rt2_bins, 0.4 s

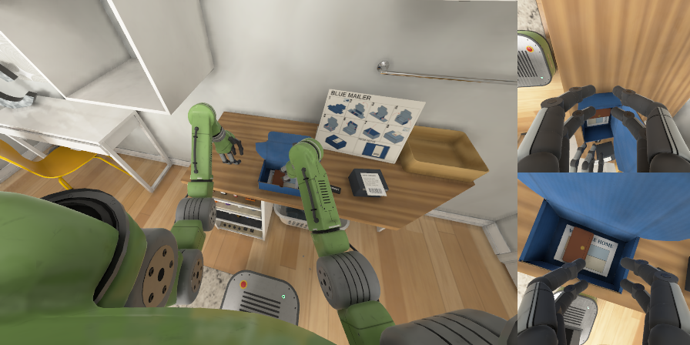R 554 -60 125, 39 3 -92, 36 -93 12, 50, tips 18 -33 146, 18 33 146, -18 33 146, -18 -33 146. L 571 208 152, 21 -25 -95, 98 4 20, 24, tips 18 20 147, 18 -20 146, -18 -20 146, -18 20 146. Base. Camera 105 -31 725, 57 17 -81, 24 -97 -3

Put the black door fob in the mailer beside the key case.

0 115 71 128 107 160 205 142 128 126 128 128 131 128 128 130 128 128 126 128 128 128 128 128 128 128 206 128 128 128 128 128 128 128 128 128 128 128 128 128 128 128
